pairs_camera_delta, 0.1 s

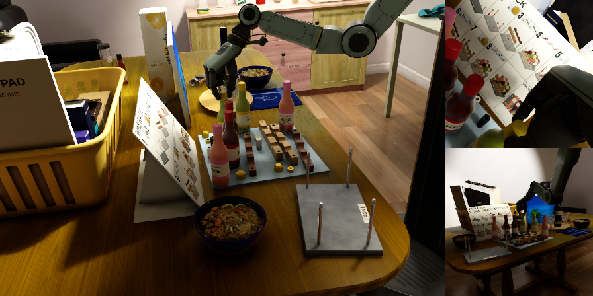R 0 -179 1337, 6 88 47, -90 25 -36, 9, tips 19 34 149, 22 73 150, 8 53 84, -14 49 75. Base. Camera 666, -6 -88 -47

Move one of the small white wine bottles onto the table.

position x=+0 y=+0 z=+0 grip=-9 thumb thumb_x=+2 thumb_y=+20 thumb_z=-6 index index_x=+2 index_y=-20 index_z=-7 middle middle_x=+0 middle_y=+0 middle_z=-4 ring ring_x=+0 ring_y=+0 ring_z=-3
